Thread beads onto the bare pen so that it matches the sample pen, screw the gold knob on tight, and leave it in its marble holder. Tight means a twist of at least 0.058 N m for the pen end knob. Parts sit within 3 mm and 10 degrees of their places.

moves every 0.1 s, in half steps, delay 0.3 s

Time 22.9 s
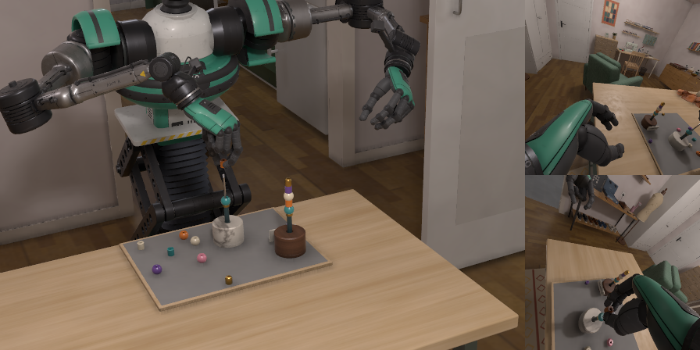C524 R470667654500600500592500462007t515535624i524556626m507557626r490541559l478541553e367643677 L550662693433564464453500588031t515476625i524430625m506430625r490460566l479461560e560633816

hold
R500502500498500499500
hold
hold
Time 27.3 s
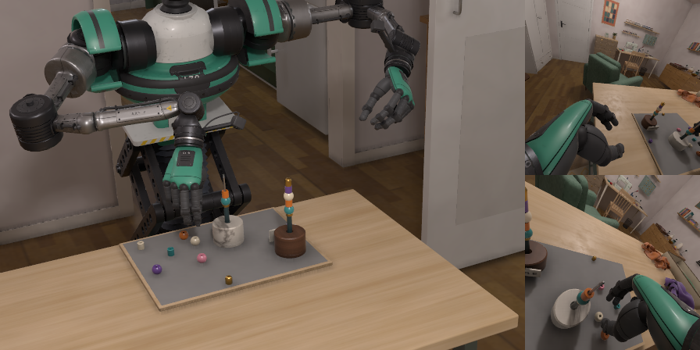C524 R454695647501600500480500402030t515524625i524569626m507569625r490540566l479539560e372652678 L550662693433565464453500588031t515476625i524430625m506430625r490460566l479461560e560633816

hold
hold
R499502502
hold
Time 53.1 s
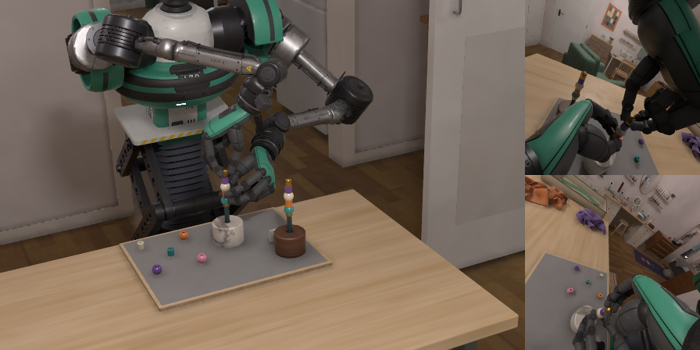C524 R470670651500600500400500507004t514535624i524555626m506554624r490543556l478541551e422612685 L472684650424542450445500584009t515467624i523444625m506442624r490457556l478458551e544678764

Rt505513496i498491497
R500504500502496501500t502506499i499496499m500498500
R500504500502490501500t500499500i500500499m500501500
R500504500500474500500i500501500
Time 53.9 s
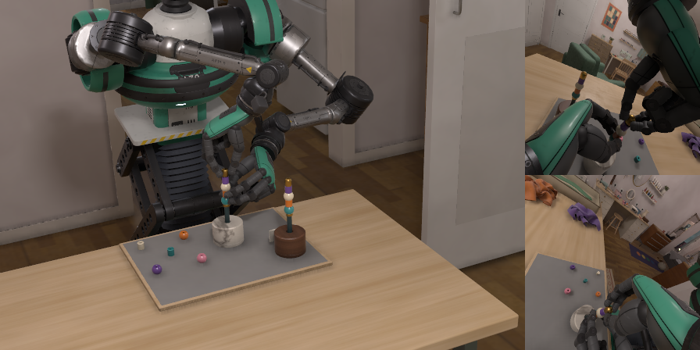C524 R471671651501600500400501505007t514533624i524557626m506554624r490543556l478541551e422611685 L472684650424542450445500583009t515467624i523444625m507442625r490457556l478458551e544678764

R498500501499386498500t501497500i500506500m500507501r500499503l501498505
R498500501501386498500t501499500r500498506l500499504e410464495
R499502502500386500500r500499504l500499503
R499502502500386500500l500500502e399486496
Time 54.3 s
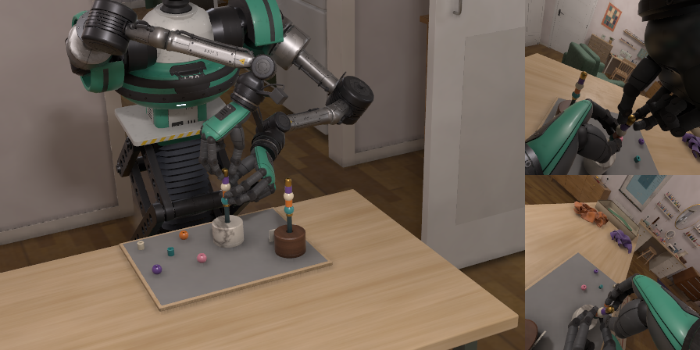C524 R471671650500600500414500448016t514530624i523561626m506560624r490543557l478541552e413604685 L472684650424542450445500584009t515467624i523444625m507442625r490457556l478458551e544678764

R499502502501386498500r500500502
R498502499501386498500r500500502l501500502e388512497
R498504499501386498500r500500502
R498502499499390498500r500500502l500500502
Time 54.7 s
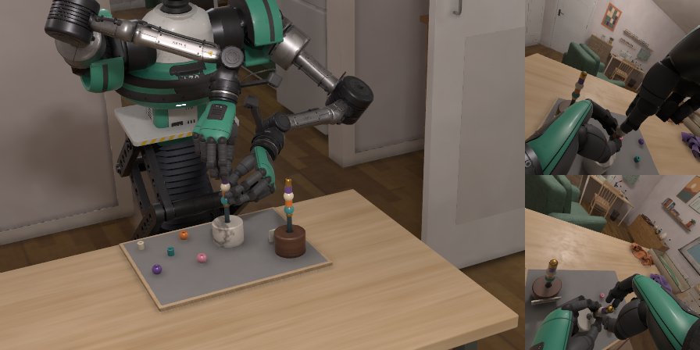C524 R471671651500600500477500403021t515529624i524565626m506565625r490541562l478539556e395599683 L472684650424542450445500584009t515467624i523444625m507442625r490457556l478458551e544678764

R499504498499394498500e423542499
R499504498501400498500r500499501l500500501
R499504496501406498500
R499502496502412499500e478568483
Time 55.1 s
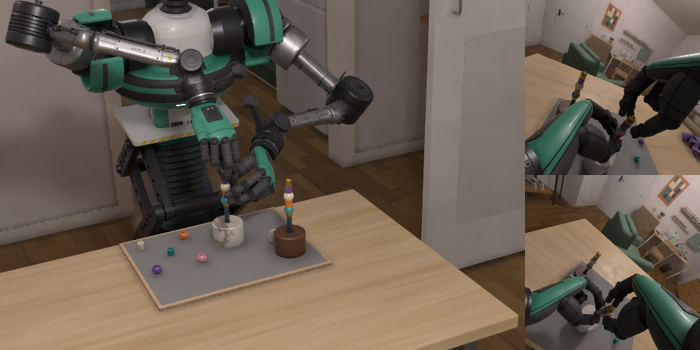C524 R470671651500600500553500415021t515529624i524565626m506564625r490541565l479539558e374604682 L472684650424542450445500584009t515467624i523444625m507442625r490457556l478458551e544678764

R499502496502410499500e496592476
R499504496502404499500e518596472
R499504496502396499500
R501506498502390499500
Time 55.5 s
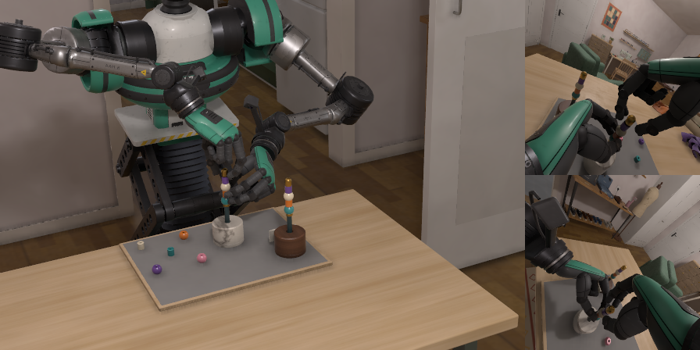C524 R470671651500600499594500466021t515529624i524565626m506564625r490540566l478539559e367614680 L472684650424542450445500584009t515467624i523444625m507442625r490457556l478458551e545678764

R502502499501386498500
R502504501500384500500e611516484
R502502501500408500500
R501502502502450501500
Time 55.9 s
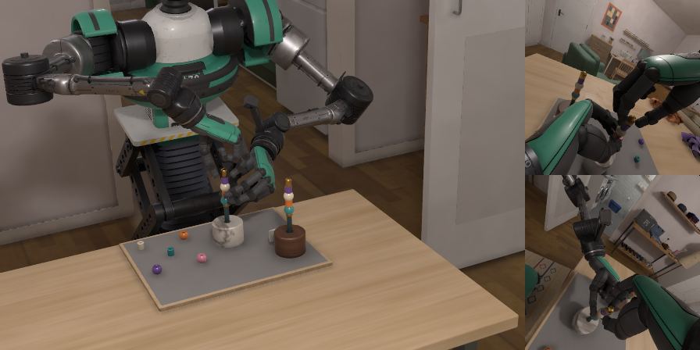C524 R470671650500600500594500535021t515529624i524565626m506564625r490540566l478539559e374629675 L472684650424542450445500584009t515467624i523444625m507442625r490457556l478458551e544678764

hold
hold
hold
hold
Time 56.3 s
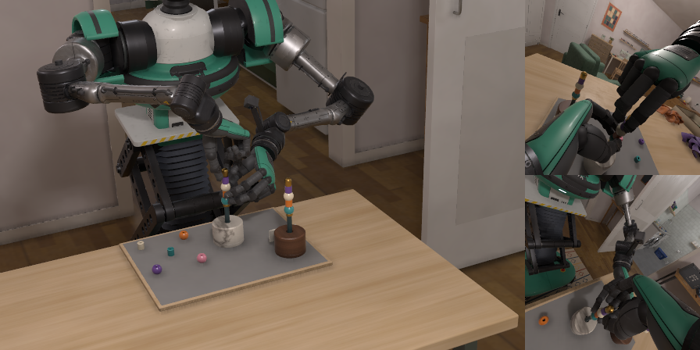C524 R471671650502600500557499582021t515529624i524565626m506564625r490540566l478539559e391632673 L472684650424542450445500584009t515467624i523444625m507442625r490457556l478458551e545678764

R500502500499502502500t500503500i500495500m500496500
R498500499499506502500t500505500i500493500m500495500
R498500499500508500500i500493500m500495500
R498502499500508500500t500504500i500493499m500495500
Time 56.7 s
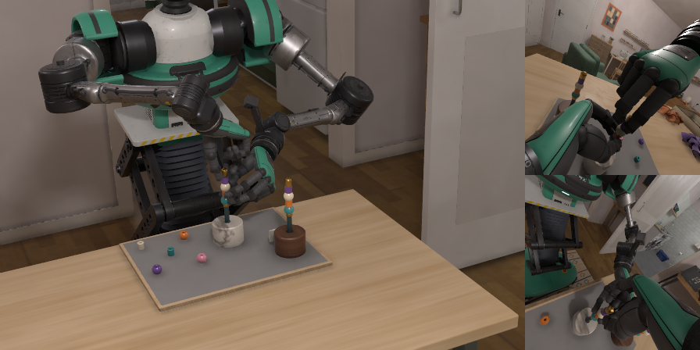C524 R470671650501600501556499583021t515529624i524565626m506564625r490540566l478539559e391632673 L472684650424542450445500584009t515467624i523444625m507442625r490457556l478458551e545678764

R500502500500510500500t500504500i500493499m500495500
R500502500500520500500t500504500i500498500m500495500
R500502500500556500500t500501499i499499499m500499499e440490506
R498504499500592500500t501507498i498497499m500497498r500500499l501500499
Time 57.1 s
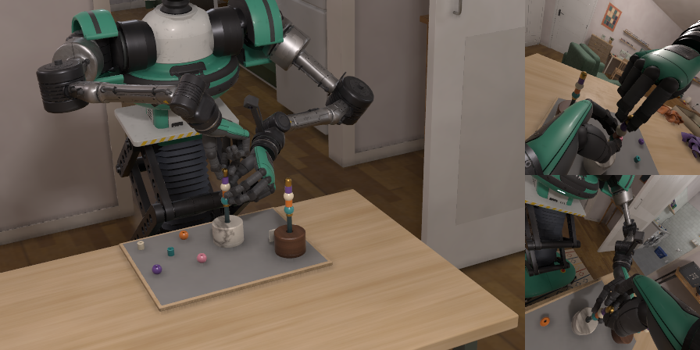C524 R470671650501600500560499580009t515534624i524557626m506558626r490540566l478539559e390632673 L472684650424542450445500584009t515467624i523444625m507442625r490457556l478458551e545678764

R496502501500612500500t502511496i498494498m500495497r500500497l501500497
R497504503500616500500t502514495i498492497m500493497e412464523
R501502502500610500500r500500497l501500497e437446524
R501502502499602498500r500500497
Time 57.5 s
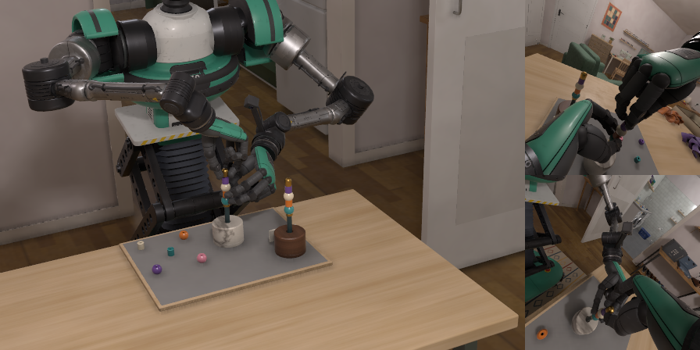C524 R470671650500600500584500554007t515535624i524556626m506557625r490540566l479539559e380630674 L472684650424542450445500584009t515467624i523444625m507442625r490457556l478458551e544678764

R501502502499596498500r500500497l500500498
R499502502500594500500r500500497l500500498e503450511
R499502502500596500500e527442508
R501502502499604502500t501512496r500501498l500501498
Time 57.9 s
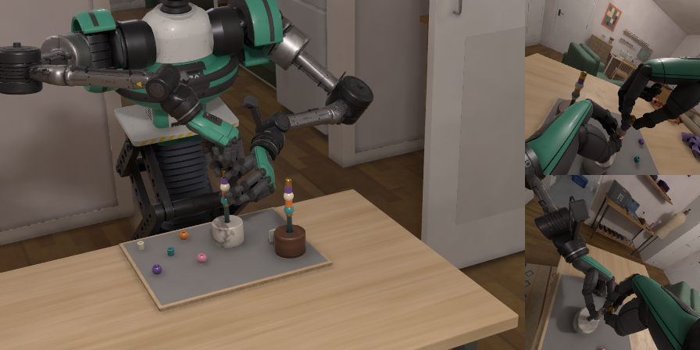C524 R470671650500600500598500482004t515536624i524555625m506556625r490540562l479539556e366622678 L472684650424542450445500584009t515467624i523444625m507442625r490457556l478458551e544678764

R502502501499610502500e567450498
R502502499499616502500
R502502499499618502500r499501498l500501499e604462499
R502502501499620502500
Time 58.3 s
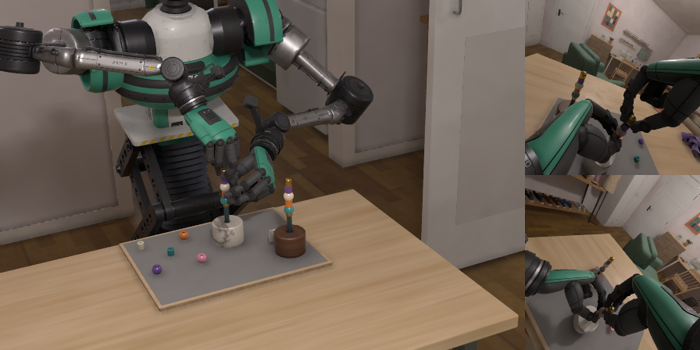C524 R470671651501600501566500425004t515536624i524555625m506556625r491540559l479540553e369612680 L472684651424542450445500584009t515467624i523444625m507442625r490457556l478458551e544678764

R502502501501622504500
R502502501501622504500r500502499l500501499e615506506
R502502501501620502500
R499502502501620502500e597524511
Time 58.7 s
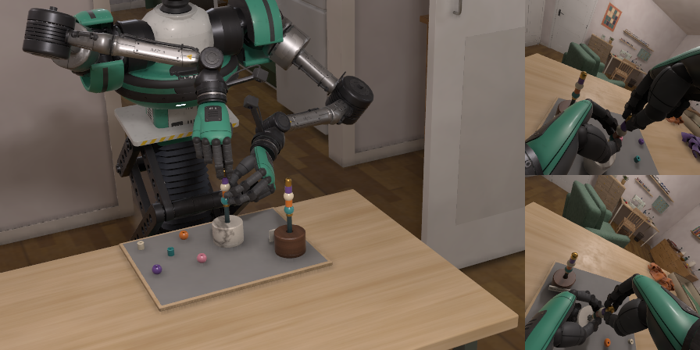C524 R470671650502600500491500400005t515536624i523555625m506555625r490541557l478541552e388605680 L472684650424542450445500584009t515467624i523444625m507442625r490457556l478458551e544678764

R499504502503620503500e591526516
R499504502503620503500e584526520 Lt500492498i500504498m499505498
R501504502501616502500e574520523
R502504501502582501500
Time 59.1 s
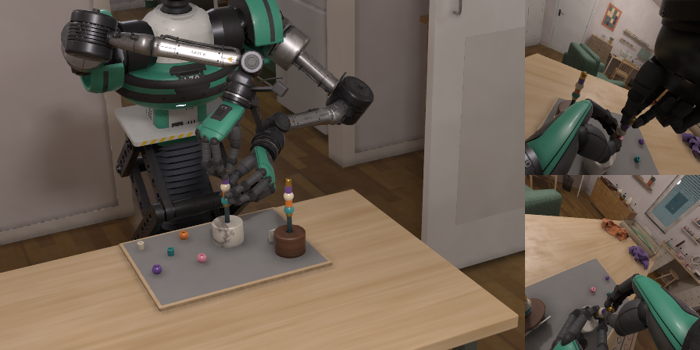C524 R471671650502600500421501439005t515536624i523555625m506555625r490543556l478542551e408609681 L472684650424542450445500583009t515467624i523444625m507442625r490457556l478458551e544678764

R502502501500538500500e522502510 Lt500490497m500506498
Lt500491498i499503499m500505498
hold
hold
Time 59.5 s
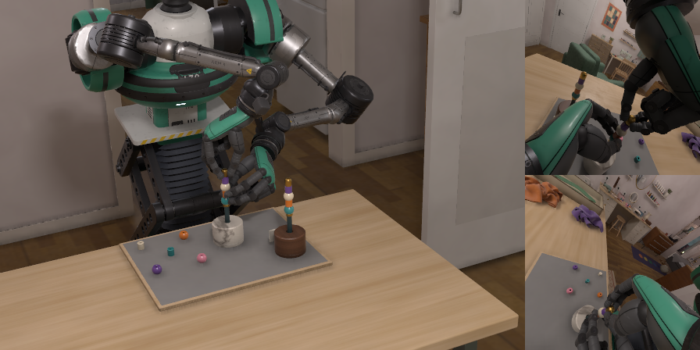C524 R471671650500600500400500510004t515536624i523555625m506555625r490543556l478542551e422613685 L472684650424542450445500584009t515467624i524444625m506442625r490457556l478458551e544677764

Li499504499
R500502500500498500500t500508498i499496499m500497499
R500502500500492500500t500501500i500499500m500499500
R500502500500482500500t500499500i500501500m500501500
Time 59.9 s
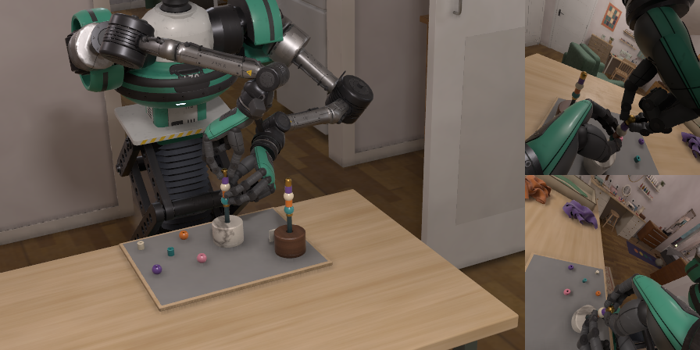C524 R471671650500600500401500514004t515536624i523555625m506555625r490543556l478542551e423613685 L472684650424542450445500584009t515467624i524444625m506442625r490457556l478458551e544678764

R500504500501466498500t500499500i500501500m500502500
R500502500501444498500t500498500i500502500m500502500
R499502502500416500500t500498500i500502500m500503500e458456501
R499502502498394499500t500494500i500509500m500508500r500499502l500499502 L498502499
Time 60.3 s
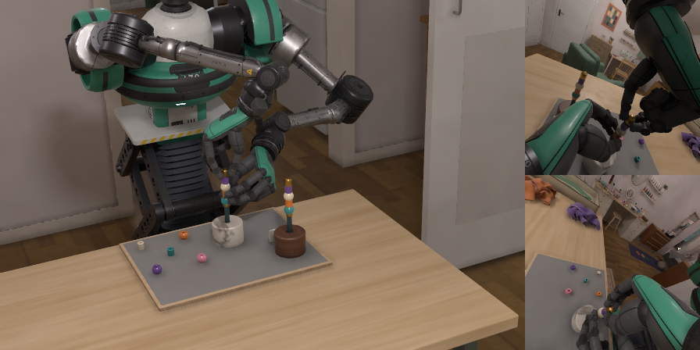C524 R471671650500600500400500508007t515534624i524556626m506556625r490543556l478542551e422612685 L472684650424542450445500584009t515467624i524444625m506442625r490457556l478458551e544678764

R498502501498386499500t500496500i500508499r500499504l500499503
R498498501500386500500t500498500r500497505l501498505e416458497 Lt499490497m499506498
R498500501500386500500i500501500m500501500r500499506l500499503 Lt500491497m499505498
R499502502500386500500l501498504e399478496
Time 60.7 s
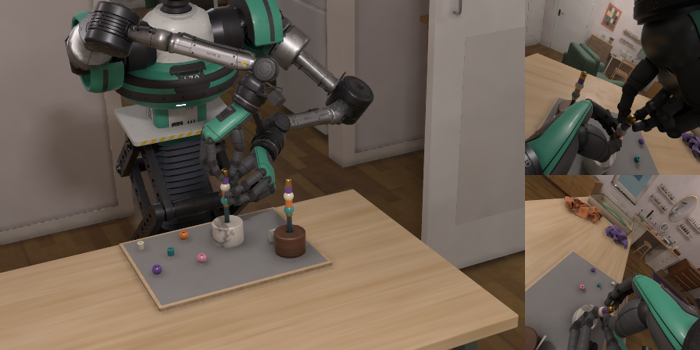C524 R471672650501600500410501456014t515531624i524560626m506561625r490542556l478542551e414605684 L472684650424542450445500584009t515467624i524444625m506442625r490457556l478458551e545678764

R499502502501386498500r500501503
R498502501501386498500r500500502l501499503e389508495
R498502499501384498500r500500502
R498502499499386498500e398532500
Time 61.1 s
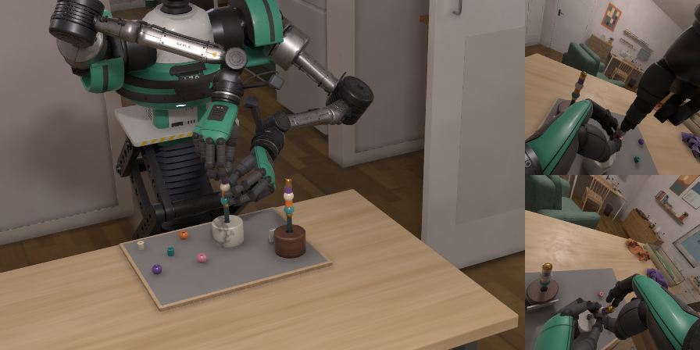C524 R471672650500600500469500405021t515529624i524565625m506565625r490540563l478540556e397599683 L472684650424542450445500584009t515467624i524444625m505442625r490457556l478458551e545678764

R496504499501394498500r500500501
R499502498501400498500
R499502496501406498500 Lt500490497
R499502496501410498500 Lt500492498
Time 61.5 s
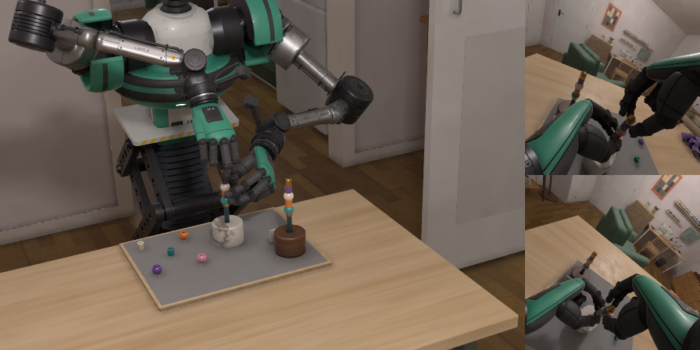C524 R470671651500600500547500412021t515529624i524565625m506565625r490541566l479539559e376603682 L472684650424542450445500584009t515467624i524444625m505442625r490457556l478458551e544678764

R499502496502410499500e489578480 Le500500500
R501502496502404499500e508600473
R497506497502400499500
R499506498502394499500
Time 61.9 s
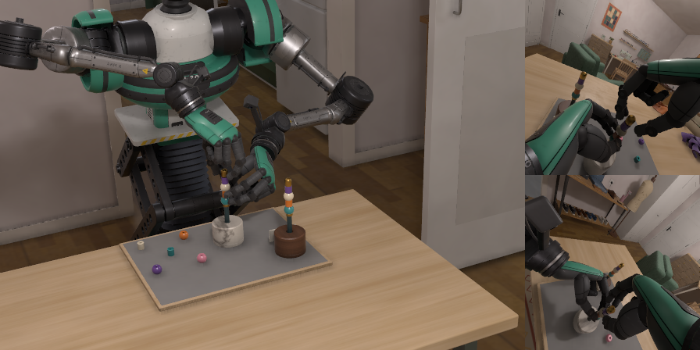C524 R470671651500600499592500460021t515529624i524565625m506565625r490541566l479539559e367612681 L472684650424542450445500584009t515467624i524444625m505442625r490457556l478458551e544678764

R501502498501388498500 Lt500490497
R502502501500384500500 Lt500489496m500506497
R502502501502392501500e613506489 Lt499491497m500505498
R502502501502432501500
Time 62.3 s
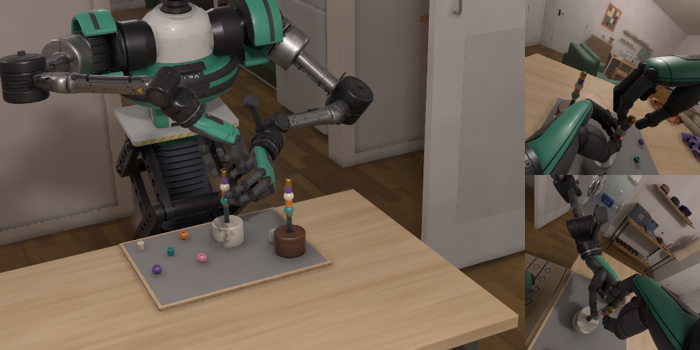C524 R470671650500600499596500527021t515529624i524565625m506565625r490541566l479539559e372628676 L472684650424542450445500584009t515467624i524444625m505442625r490457556l478458551e544678764

R502502501502472501500
R498504501
hold
hold
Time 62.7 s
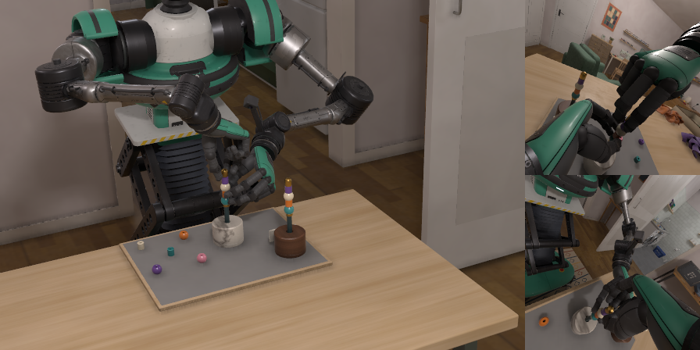C524 R471671650502600500558499581021t515529624i524565625m506565625r490541566l479539559e390631673 L472684650424542450445500583009t514467624i524444625m506442625r490457556l478458551e544678764

hold
Lt500490497
R500502500 Lt500489497i499505498m500506497
Lt500488496m500507497
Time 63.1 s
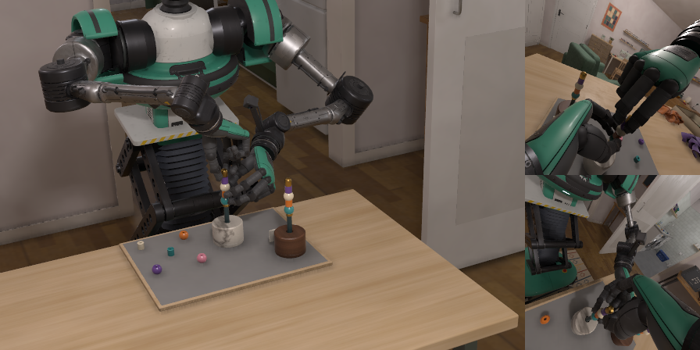C524 R470671650501600500556499583021t515529624i524565625m506565625r490541566l479539559e391631673 L472684650424542450445500584009t514467624i524444625m506442625r490457556l478458551e544678764

Lt500490497i499504498m500506497
Lt500491498i499503499m500505498
hold
hold
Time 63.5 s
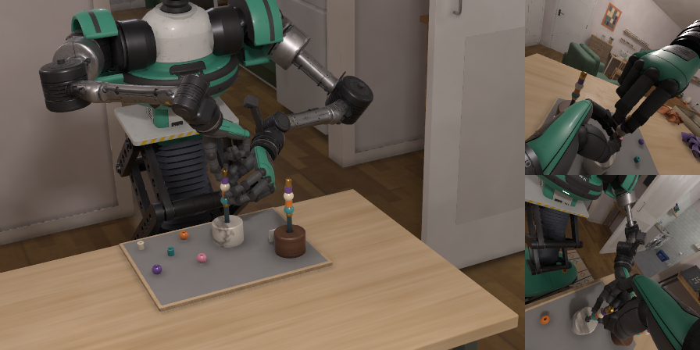C524 R470671650501600500556499583021t515529624i524565625m506565625r490541566l479539559e391631673 L472684650424542450445500584008t514467624i524444625m506442624r490457556l478458551e544678764

R500502500499504502500t500501500i500498500m500498500
R498502499499506502500t500504500i500495500m500495500
R498502499500508500500t500504500i500495500m500495500
R500502500500508500500t500504500i500495500m500495500
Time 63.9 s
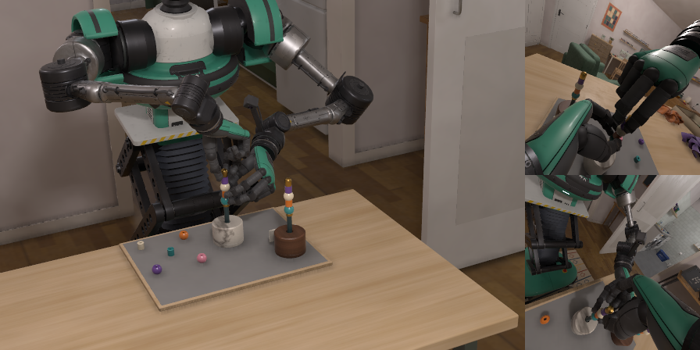C524 R470671650501600500556499583021t515529624i524565625m506565625r490541566l479539559e391631673 L472684650424542450445500584009t515467624i524444625m506442625r490457556l478458551e544678764

R500502500500510500500t500504500i500495500m500495500
R500502500500520500500t500504500i500494500m500495500
R500502500500556500500t500504500i500494500m500495500
R498502499500592500500t500502499i499498499m500499499e410486510
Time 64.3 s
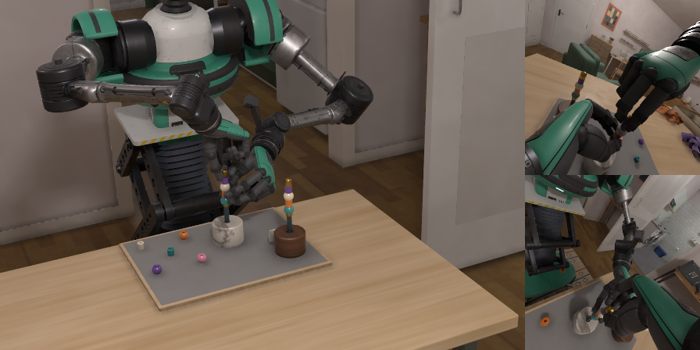C524 R470672650500600500561500579010t515534624i524559626m506559625r490541566l479539559e390631673 L472684650424542450445500584009t515467624i524444625m506442625r490457556l478458551e544678764

R496502501500612500500t501508497i499497498m500497498r500500499l500500499 Lt499490497i499504499
R497502503501614498500t502513495i498495497m499495496r500500497l500500497e412462523 Lt500488496i499506498m500507497
R501502504501608498500t503514495i498493497m499493496l501500497 Lt500487496
R501500502501602498500m499494497r500500497e456444523
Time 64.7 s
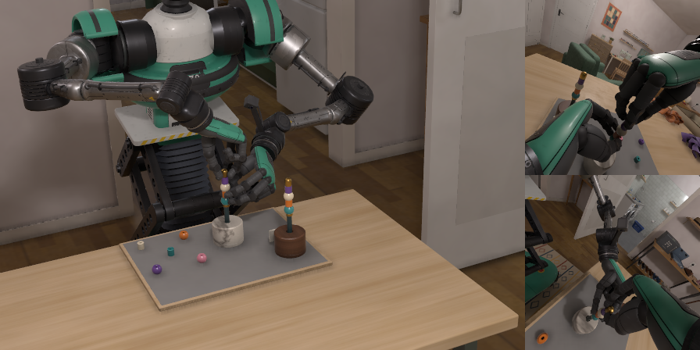C524 R470671650500600500589500546007t514535625i524556626m506556626r490541566l479539559e380630674 L472684650424542450445500584009t515467624i524444625m506442625r490457556l478458551e544678764

R501500502498598499500m500494498r500500497l501501497
R501500502498596499500
R501502502500596500500r500500497l500500498e525446507
R502502501500604500500r500500497l500500498
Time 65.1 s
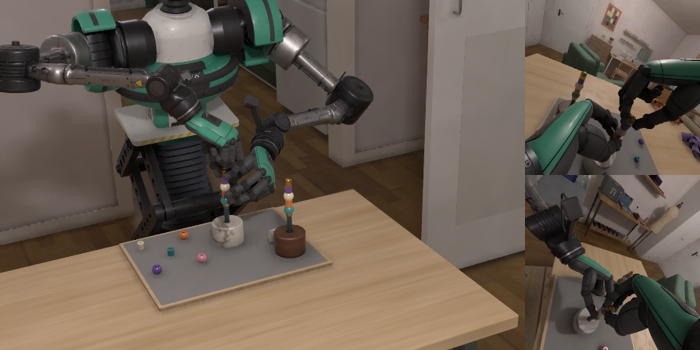C524 R470672650500600501597500474004t515537624i523556625m506555625r490540562l479539556e366622678 L472684650424542450445500584008t515466624i524444625m506442625r490457556l478458551e544678764

R502502501499610502500e569448499
R502502499499616502500r500501498l500501498 Lt500489496i499504499
R502502499499618502500e604462499 Lt500487496
R501502498499620504500 Li499505498
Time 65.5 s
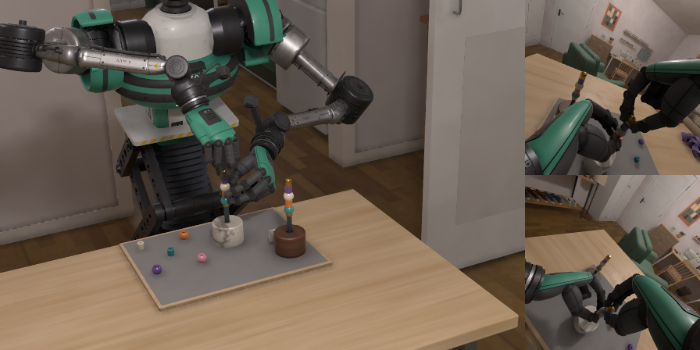C524 R470672650501600501558500419004t515536624i523556625m506555625r491540559l479539553e369612680 L472684650424542450445500584008t514466624i524444625m506442625r490457556l478458551e544678764

R500502500499622504500t502513496r499501499l500501499 Lt500492497i499504498m499505497
R502502501501622504500e615506506 Lm499505498
R502502501501620502500
R502502501501620502500r500501499l500501500e599524511
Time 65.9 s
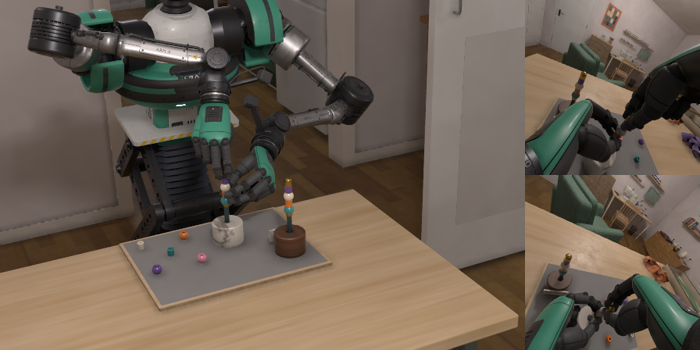C524 R470672650502600500481501402004t515536624i523556625m506555625r491541557l479540551e388605680 L472684650424542450445500584008t514466624i524444626m506442625r490457556l478458551e544678764

R500502500501620502500e592528514 Lt500490498
R500502500501622502500e582528519
R500502500501618502500e574520523 Lt500489497i499505499m500507497
R500504500501582502500e553512519
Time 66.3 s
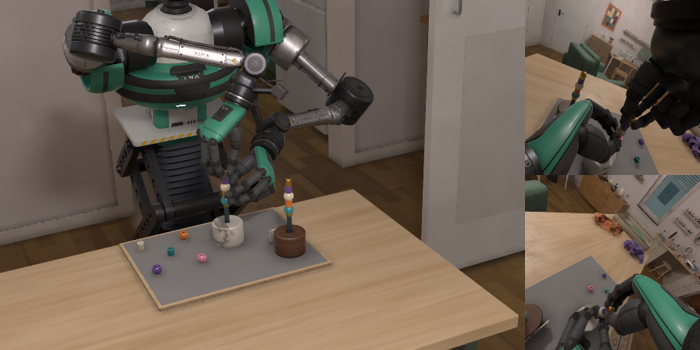C524 R471672650502600500415501448004t515536624i523556625m506555625r490542556l478542551e408609681 L472684650424542450445500583009t514467623i524444625m506442625r490457556l478458551e544678763

R502502501500536500500 Lt500488496i499506498
R499504502500508500500 Lt500489497
Lt500489496
Lt500488496
